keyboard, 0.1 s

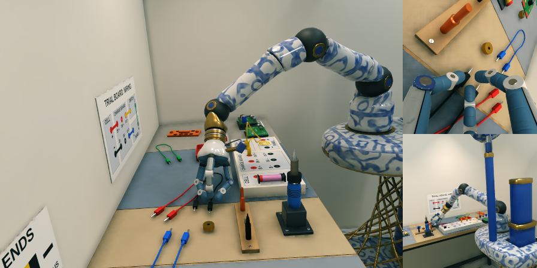R -7 399 709, -14 70 -70, -91 -36 -19, 17, tips 0 -17 145, 15 9 145, -14 8 145. Base. Camera 1234, -3 31 95, 100 8 0

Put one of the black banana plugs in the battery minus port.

> a1 f2 s1 z5 thumb 0 -2 1 index 1 1 1 middle -2 1 1
